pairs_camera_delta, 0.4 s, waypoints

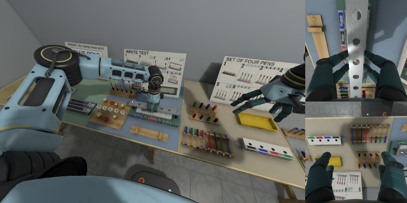R 381 35 378, 0 64 77, -97 -20 17, 112, tips 19 -66 131, 19 66 131, -19 66 131, -19 -66 131. L 8 34 602, 0 65 76, 25 -74 62, 28, tips 19 22 130, 19 -22 130, -19 -22 130, -19 22 131. Base. Head 15 50. Camera 568, 0 -64 -77

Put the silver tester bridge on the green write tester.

R: position x=-1 y=-1 z=+0 rotation rx=+0.0 ry=+0.1 rz=+0.0 index index_x=+0 index_y=+0 index_z=+0 middle middle_x=+0 middle_y=+0 middle_z=+0 ring ring_x=+0 ring_y=+0 ring_z=+0 | L: position x=-2 y=-4 z=+1 grip=-15 thumb thumb_x=+0 thumb_y=-14 thumb_z=-4 index index_x=+0 index_y=+24 index_z=-10 middle middle_x=+0 middle_y=+23 middle_z=-9 ring ring_x=+0 ring_y=-24 ring_z=-10 | base forward=+0 left=-1 turn_left=+0.0 | head pan=+0.0 tilt=-0.1
